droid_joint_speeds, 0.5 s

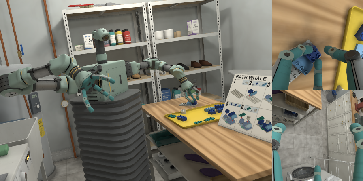R joints 72 117 -46 143 -109 66 -97, 338 -431 307, 78 1 -62, 29 -90 34, 142, tips 0 -82 147, 71 41 147, -71 41 147. L joints 97 89 -111 115 -126 62 12, 437 478 44, 44 -3 -90, 90 -7 44, 29, tips 0 24 147, 20 -10 147, -19 -9 146. Torso joints 364. Base. Camera 943 -1197 501, -50 85 -19, 87 48 -13

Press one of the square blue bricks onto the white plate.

[-0.01, -0.01, 0.01, 0.00, -0.01, 0.01, 0.00, 0.00, 0.000, 0.000, 0.000, 0.000, 0.000, 0.000, 0.000, 0.000, 0.000, -0.03, -0.02, -0.01, -0.02, 0.01, -0.04, 0.03, 0.80, 0.000, 0.000, 0.000, -0.003, -0.012, 0.004, -0.007, -0.016, 0.008, 0.000, 0.000, 0.000, 0.000]
